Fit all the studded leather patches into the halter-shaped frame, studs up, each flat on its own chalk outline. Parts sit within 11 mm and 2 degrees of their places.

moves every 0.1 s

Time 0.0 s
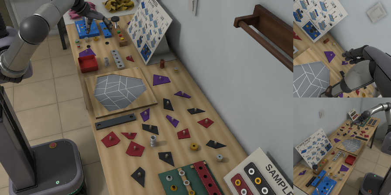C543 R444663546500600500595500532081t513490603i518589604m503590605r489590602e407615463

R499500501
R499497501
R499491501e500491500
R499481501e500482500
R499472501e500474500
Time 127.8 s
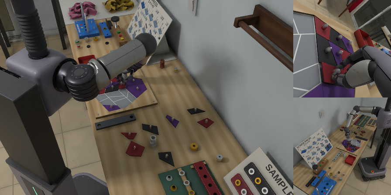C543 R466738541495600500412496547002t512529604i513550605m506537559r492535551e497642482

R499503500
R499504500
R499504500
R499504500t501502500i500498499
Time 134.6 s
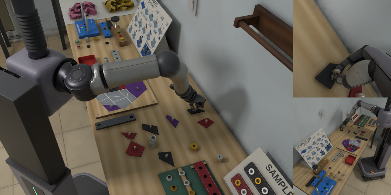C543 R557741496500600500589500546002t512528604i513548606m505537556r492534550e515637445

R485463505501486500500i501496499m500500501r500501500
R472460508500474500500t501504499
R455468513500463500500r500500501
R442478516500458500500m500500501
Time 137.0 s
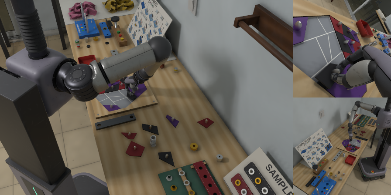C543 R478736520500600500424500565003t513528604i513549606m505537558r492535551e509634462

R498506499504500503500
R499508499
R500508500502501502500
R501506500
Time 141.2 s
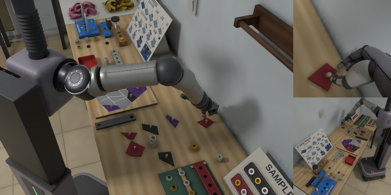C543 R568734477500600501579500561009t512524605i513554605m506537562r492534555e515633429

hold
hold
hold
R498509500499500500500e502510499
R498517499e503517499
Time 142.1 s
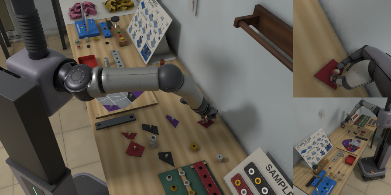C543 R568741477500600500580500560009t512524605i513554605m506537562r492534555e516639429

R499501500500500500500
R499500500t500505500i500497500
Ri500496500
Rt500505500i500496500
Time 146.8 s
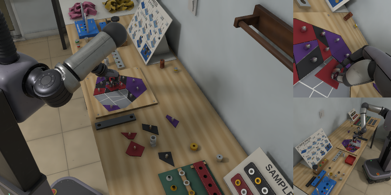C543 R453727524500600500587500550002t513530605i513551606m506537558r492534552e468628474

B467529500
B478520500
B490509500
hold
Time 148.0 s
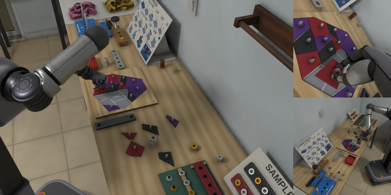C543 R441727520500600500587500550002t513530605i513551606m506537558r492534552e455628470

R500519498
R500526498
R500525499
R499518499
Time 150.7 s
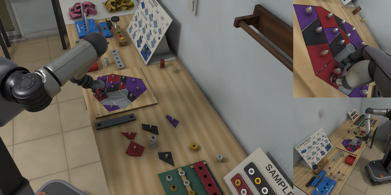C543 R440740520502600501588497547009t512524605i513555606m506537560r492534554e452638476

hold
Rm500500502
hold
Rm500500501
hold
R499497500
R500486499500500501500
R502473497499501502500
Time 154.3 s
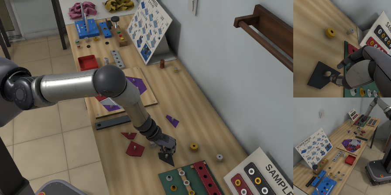C543 R519735428501600500599500484009t512524605i513554606m505537562r492534555e473624407

R499523502
R499519501
R499511500500500500500
hold
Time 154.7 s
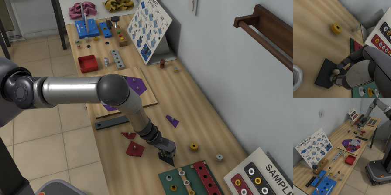C543 R519741428500600500599500484009t512524605i513554606m505537562r492534555e475630405

hold
Rt500506500i500495500
Ri501494500
Rt500506500i501493500
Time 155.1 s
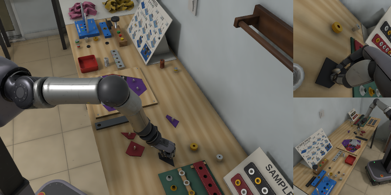C543 R519742428500600500599500483004t512528605i513551606m505537562r492534555e475631405

Rt500504500i501495500
Rt501506498i501494498m500500499
R499500501t501508497i501492497m500500497r500500498
Ri501493497
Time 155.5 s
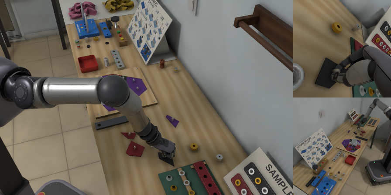C543 R519742428500600500599500483002t513529605i513549606m505537561r492534555e475631405

Rm500500497r500500498
Rm500500497r500500498
Rr500500498
hold
Rm500500498r500500498
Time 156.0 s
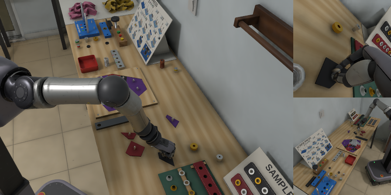C543 R519742428500600500599500483001t513529605i513549606m505537557r492534551e475631405

hold
R499497500
R499486500t501506498i501495498r500501499
R499471501t501505499
R495453506500498500500m500500501r500501500e487454514
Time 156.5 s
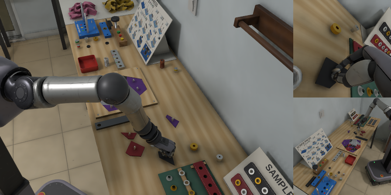C543 R519740428500600500599500483002t513529604i513549605m505537556r492535550e475628406

R489443513500497500500t500504499i500495499r500500501e481446517
R475452530500494500500i500496499e482454517
R461468546500491500500m500500501e488470519
R450485560500489500500r500500501e496487521
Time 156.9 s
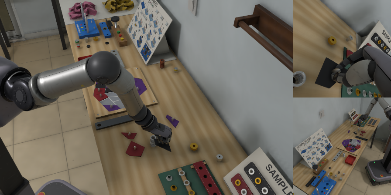C543 R513724435500600501599500489002t512529605i513550606m505537557r492535550e469613411

R445494567500488500500m500500501e502497525
R443498569499488500500e505504530
R442499570500488500500m500500501
R441499570500488501500
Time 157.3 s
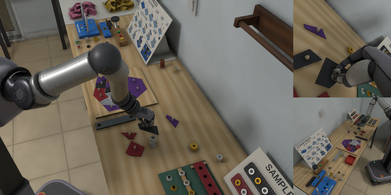C543 R496723456501600500600499501002t512529605i513550606m505537558r492535551e470613420

R441499570500488501500
R441499571500488501500
R441499571500487500500
R441500571501487500500e484508562
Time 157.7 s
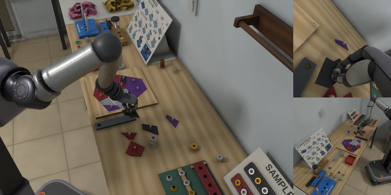C543 R479723478500600499599500514002t512529605i513550606m505537558r492535551e469615438

R441500570501487500500e480509560
R441500570501488501500
R443503568500488501500
R451516557500490501500
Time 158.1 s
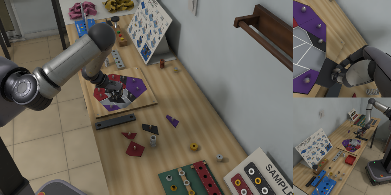C543 R461723500501600500596500527002t512529605i513550606m505537558r492535551e462618457

R462530543500491501500
R476537526
R488536513
R495525504
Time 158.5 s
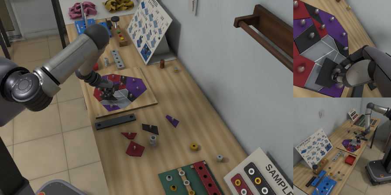C543 R451733511500600499594500534002t512529605i513550606m505537558r492535551e456627469

hold
hold
hold
hold
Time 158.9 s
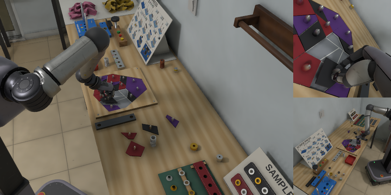C543 R451736511500600500594500535002t512529605i513550606m505537558r492535551e455630471

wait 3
R500499500
hold
hold
R500503499501500499500
R500506498
R499509498
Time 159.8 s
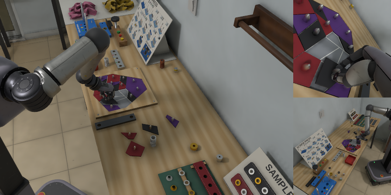C543 R451737511500600500594500535002t512529605i513550606m505537558r492535551e455630471

R499508499
R496506499500501500500
R494504498
R494503498
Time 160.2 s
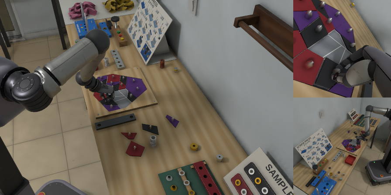C543 R451740510500600500594500534002t512529605i513550606m505537558r492535551e455632472

Rt501503499i501497499
R497501499t500501500i500499500
Rt500499500i500501500
Rt500498500i500502500
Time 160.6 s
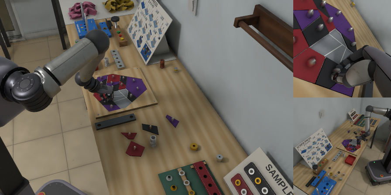C543 R450740510500600500594500534004t512528605i513551606m505537558r492535551e455633472

Rt500496500i500503500
Rt500496500i499504500
Rm500500501r500500501
Rt500499500m500500502r500499503
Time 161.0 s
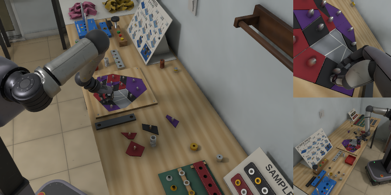C543 R450740510500600500594500534009t512524605i513554606m505537559r492535551e455633472

Rr500499503
Rm500500502r500499503
Rm500500502
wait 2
R500486499
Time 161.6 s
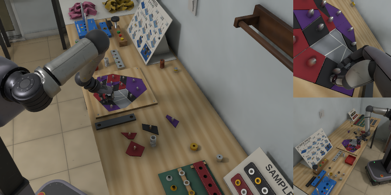C543 R450740510500600500594500534010t512524605i512555606m505537562r492534555e455633472

R503472497500501500500
R516462486500505500500
R532462473500509500500e520468463
R550473458500513500500e528475453
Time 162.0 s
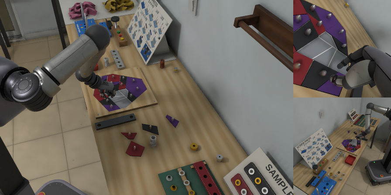C543 R454731507500600500595500530010t512524605i512555606m505537562r492534555e458625467

R561484449500516500500e531483447
R567494444500517500500e529490446
R569498442499517500500e526494445
R570499442499517500500
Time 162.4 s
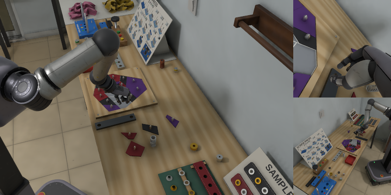C543 R474727491500600501599500514010t512524605i512555606m505537562r492534555e467620450

R569500442500517500500
R565504446500516499500
R557510452500514499500
R543517464500511499500
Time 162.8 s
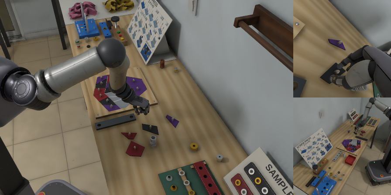C543 R495728474500600501600500496010t512524605i512555606m505537562r492534555e472621435

R529520476499509500500
R515517487
hold
R501503498500501499500
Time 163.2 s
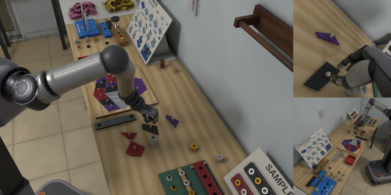C543 R503734468500600500599500488010t512524605i512555606m505537562r492534555e474625434

hold
hold
hold
R499510500
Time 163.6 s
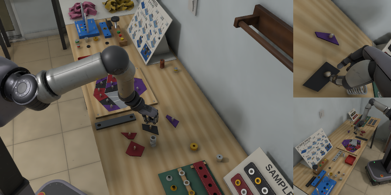C543 R503734468500600500599500488010t512524605i512555606m505537562r492534555e474625434

R498520501e504517506
R498523501e505521506
R499520501
R499512500
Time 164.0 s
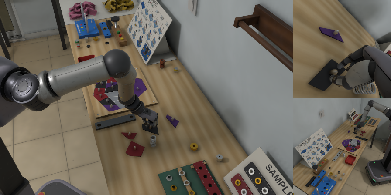C543 R503740468500600500599500488010t512524605i512555606m505537562r492534555e475630436

hold
hold
Rt500506500i501494500
Ri501493500
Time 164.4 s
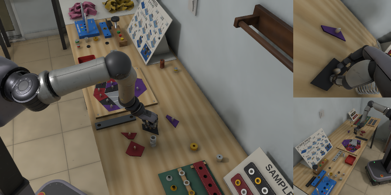C543 R503742468500600500599500488008t512525605i513554606m505537562r492534555e476632436

Rt500506500i501493500
Rt500506500i500494500
Rt501505498i501494498
Rt501508497i501492496m500500498r500500498
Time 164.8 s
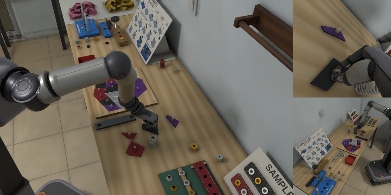C543 R503742468500600500599500488002t512529606i513550607m505537562r492534555e476632436

Rm500500497
Ri501493497r500500497
Rt501507498i501493498m500500497
hold
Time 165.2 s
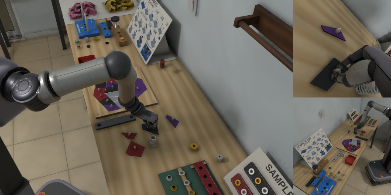C543 R503742468500600500599500488002t513529605i513549606m506537558r492534552e476632436

Rm500500497r500500498
hold
hold
R499486500t500506498i501493498m500500499r500501499
R498472502500499500500t500505498i501494498
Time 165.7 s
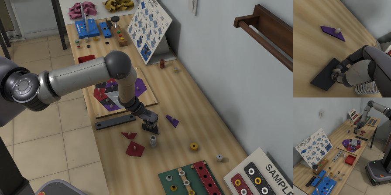C543 R503741468500600500599500488002t513529605i513549606m506537556r492534550e476631436

R490459512500496500500
R480456524500492500500t501505499i501495499m500500501
R467466542500488500500t501505499i501496499r500500501
R457480556499485500500m500500502
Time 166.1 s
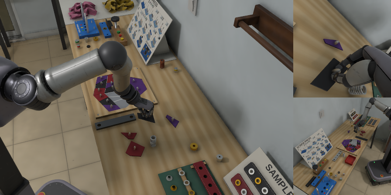C543 R497728476500600500600500497002t513529605i514549606m506537556r492535550e473622435

R449491565499483500500t500504499
R445497569500482500500r500500501
R444499570500481500500e480506550
R443500570500481500500i500496499
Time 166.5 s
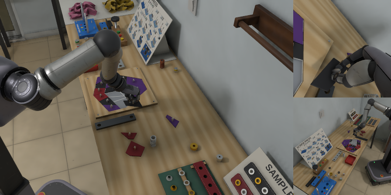C543 R481727497501600500599499516002t512528605i514549606m506537558r492535551e467621450

R443500571500481501500
R444501570500482501500t501504499m500500501
R449507564501483501500
R456515554501485500500
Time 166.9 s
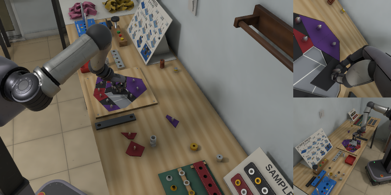C543 R464728518500600500594500535002t513528605i513549606m506537558r492535551e458624465

R469523536501489500500
R483526520500493500500
R492520508
hold
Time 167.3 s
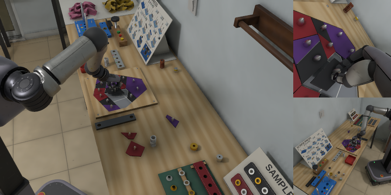C543 R458736525500600499591500542002t513528605i513549606m506537558r492535551e453631473

hold
hold
R499500500501500500500
hold
hold
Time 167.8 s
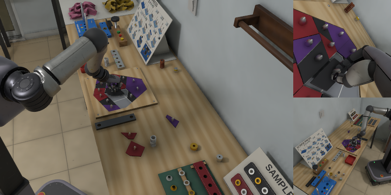C543 R458736525500600500591500542002t513528605i513549606m506537558r492535551e453632474

hold
R500502499500499499500
R500505498500498498500
R500507498
